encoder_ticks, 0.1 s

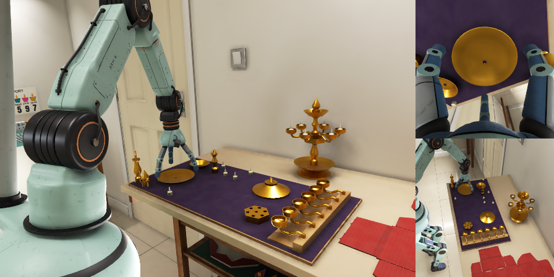R joints -19 26 112 -6 34 -92, 410 149 54, 0 0 -100, -43 90 0, 142, tips 0 -82 147, 71 41 147, -71 41 147. Torso joints 245. Base. Camera -299 -571 418, 76 60 -25, 60 -79 -6
1832,2346,3318,1983,2431,1003,142,0,-82,147,71,41,147,-71,41,147,245,0,0,2048

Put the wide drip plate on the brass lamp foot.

1834,2358,3318,1982,2421,1002,142,0,-82,147,71,41,147,-71,41,147,245,0,0,2048
